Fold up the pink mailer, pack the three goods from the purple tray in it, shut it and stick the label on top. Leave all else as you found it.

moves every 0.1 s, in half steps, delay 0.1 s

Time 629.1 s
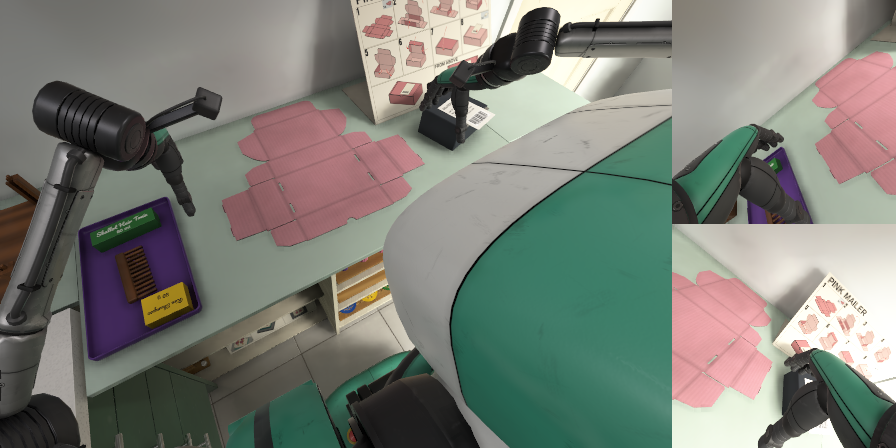C557 R551611379500600500455500589096t515488623i521606624m504606625r487607622l472604602e637551318 L433600330500600499544499410096t515512623i521394624m504394625r488393622l472396602e416594241

hold
B495501495
B484503484
B470506470
L505492487 B457509457
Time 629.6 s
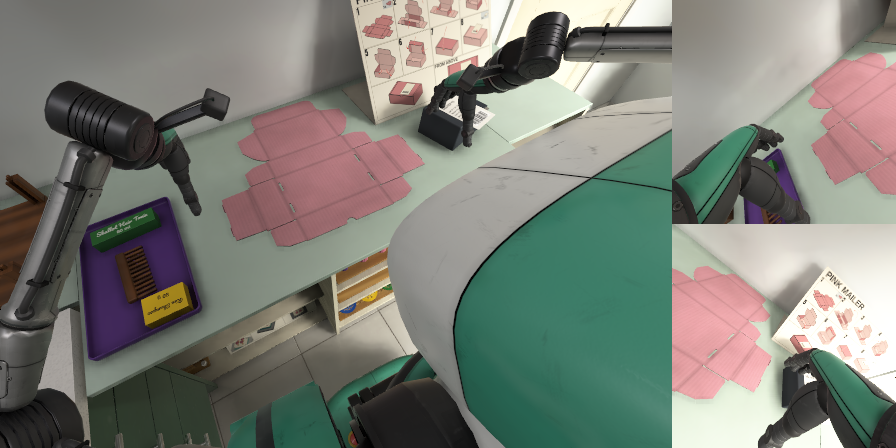C557 R559612373500600499460501592096t515488623i521606624m504606625r487607622l472604602e643551307 L439601331500600498540498408096t515512623i521394624m504394625r487393622l472396602e418594240

B449511449
B446511447
B449511449
B457509457
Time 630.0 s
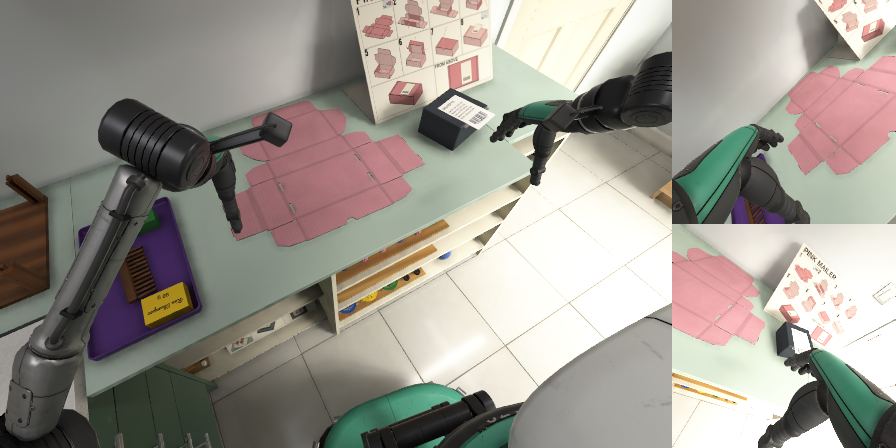C557 R587611341500600500476500597096t515488623i521606624m504606625r487607622l472604602e657551269 L462599320500600499524499403096t515512623i521394624m504394625r488393622l472396602e424594237

B470506469
B484503484
hold
hold
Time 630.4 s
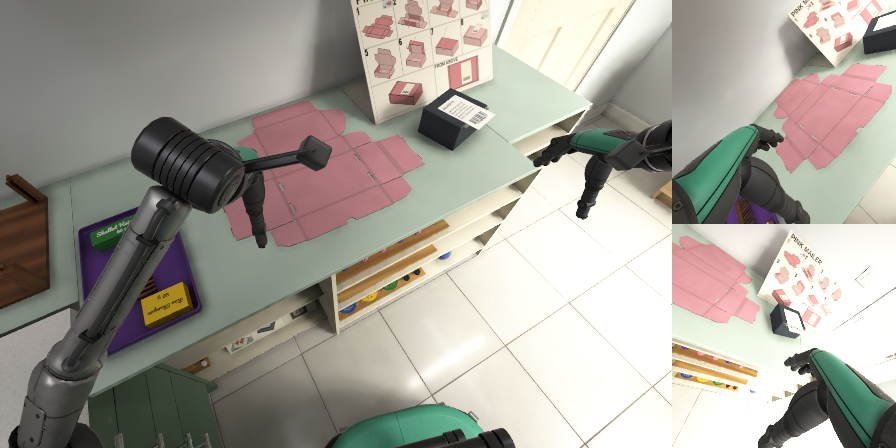C557 R592611334500600500480500598096t515488623i521606624m504606625r487607622l472604602e660551254 L466600318500600499520499402096t515512623i521394624m504394625r488393622l472396602e426594236

hold
hold
hold
hold
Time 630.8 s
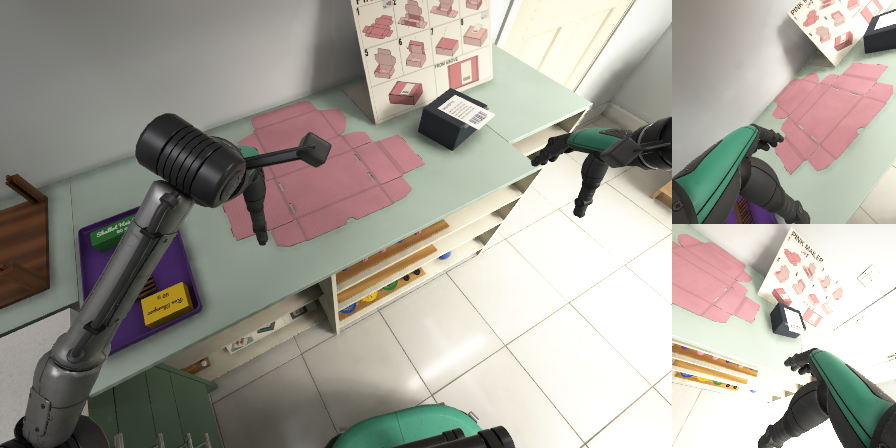C557 R592611334500600500480500598096t515488623i521606624m504606625r487607622l472604602e660551254 L466600318500600499520499402096t515512623i521394624m504394625r488393622l472396602e426594236

hold
hold
Lt509495502i500496498m500499500
Lt540471500i502488494m500489498r500496499l500499500
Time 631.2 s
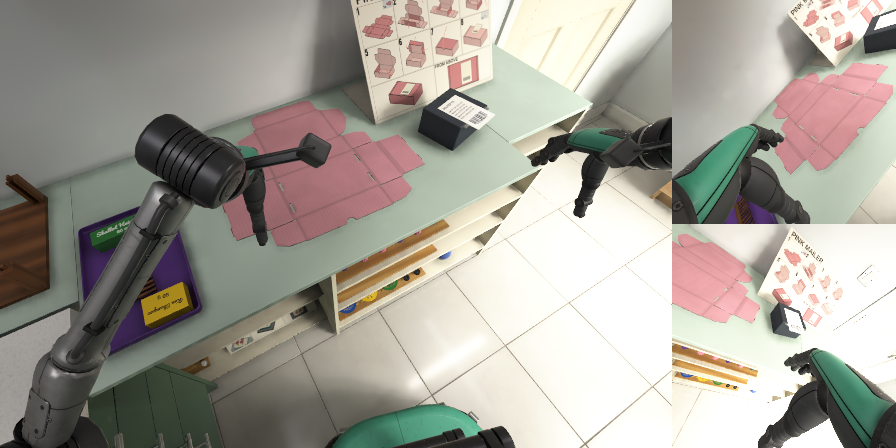C557 R592611335500600500480500598096t515488623i521606624m504606625r487607622l472604602e660551254 L466600318500600499520499402096t518511624i521394624m504394625r488393622l472396602e426594236

Lt558440485i504472483m500473493r498485494l497496497
Lt545417464i505465474m500466486r497477489l493488491
Lt503416454i504473477m500473485r496475484l490483485
Lt481443466i502488487m500486489l492487488
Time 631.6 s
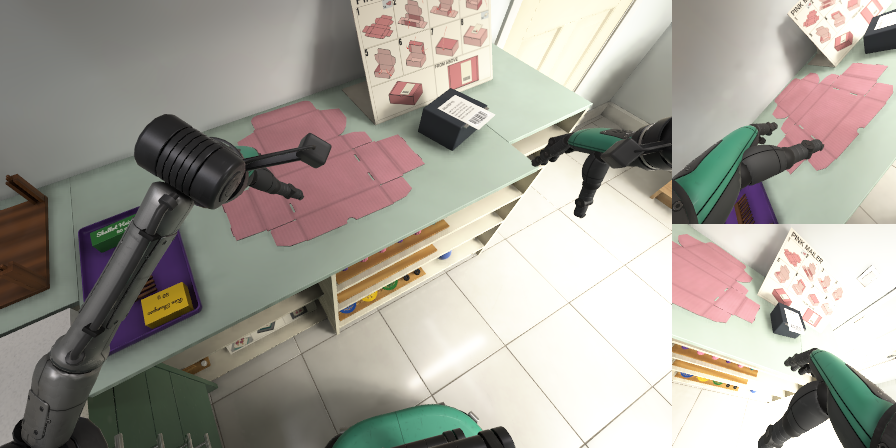C557 R592611335500600500480500598096t515488623i521606624m504606625r487607622l472604602e660551254 L466600318500600499520499402050t578424591i526362603m504358612r484369610l466385595e426594236

Lt484475484m500491492r498491493l495492491
Lt490494498i501500500m501498498r499497498l498498497
Lt495504508i502505504m501528516r501513509l499501500
Lt490511514i503515513m501585512r504560517l503532516
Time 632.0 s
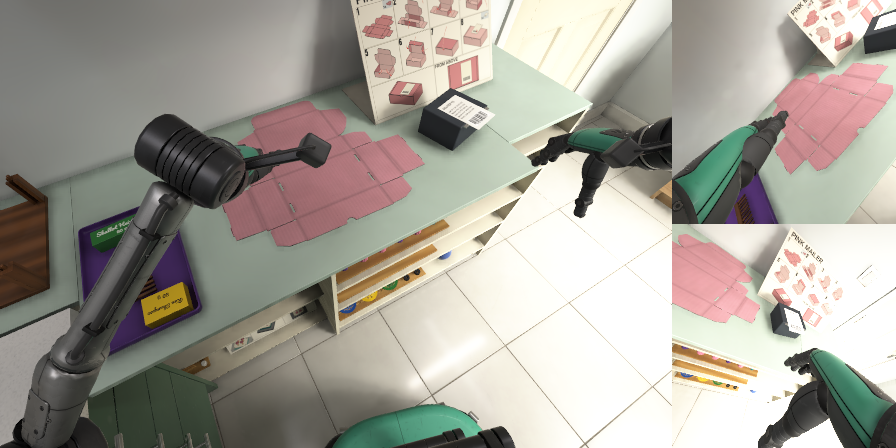C557 R592611335500600500480500598096t515488623i521606624m504606625r487607622l472604602e660551254 L466600318500600499520499402019t557402581i528365606m505371620r484371611l461383592e426594236

Lt484517515i502524516m501602469r506595486l512570503
Lt478518510i501518511m501569440r506579447l516576468
Lt484511504i500511505r503537445l508545452
Lt492505501i500506502m500501481r501505472l506510467
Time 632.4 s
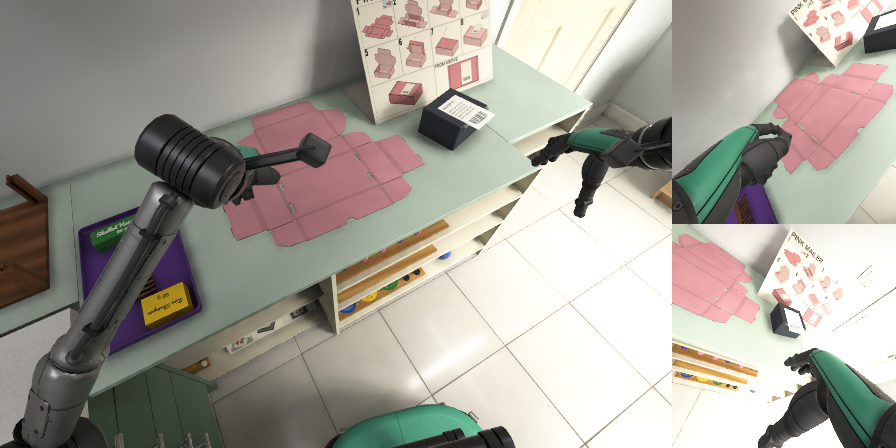C557 R592611335500600500480500598096t515488623i521606624m504606625r487607622l472604602e660551254 L466600318500600499520499402000t535419594i529386620m506460569r490464570l476464569e426594236

Lt498502501m500499495r500500493l503498487
Lt500502500i500502501r500499495l501498494
L500500500500502500500m500500499
L501502505498508499500t499501500r500499497
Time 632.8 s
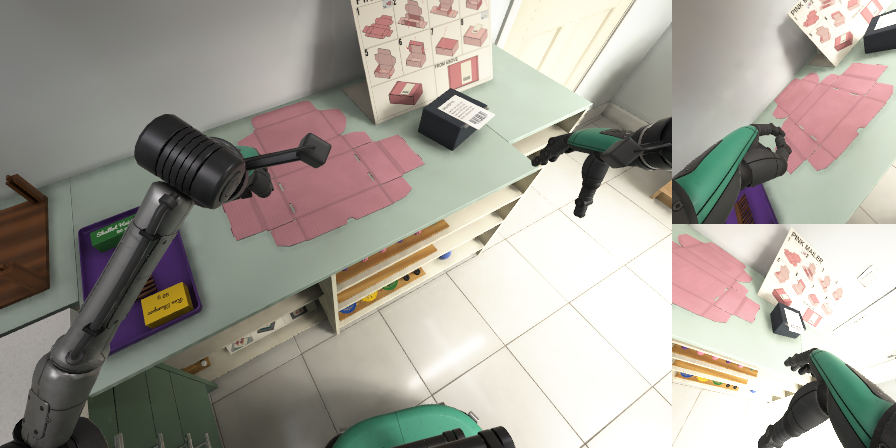C557 R592611335500600500480500598096t515488623i521606624m504606625r487607622l472604602e660551254 L466600318500600499518499402000t533422594i529390621m506460564r490463559l478462554e426594236

L501506514498516499500e505512508
L502512524499526497500e508524510
L501520533500534496500e512530512
L498524538501540494500e515536514
